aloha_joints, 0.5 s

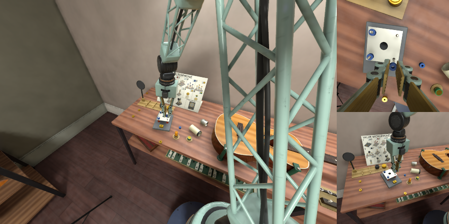R joints -15 26 118 1 37 30, 638 167 119, -2 1 -100, -28 -96 -1, 16. Torso joints 17. Base. Head -5 42. Camera 64 203 653, 74 -6 -67, -8 -100 0
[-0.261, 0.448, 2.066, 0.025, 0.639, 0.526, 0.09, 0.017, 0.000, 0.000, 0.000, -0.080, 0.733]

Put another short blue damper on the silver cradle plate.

[-0.260, 0.461, 2.071, 0.000, 0.611, 0.547, 0.00, 0.017, 0.000, 0.000, 0.000, -0.080, 0.733]
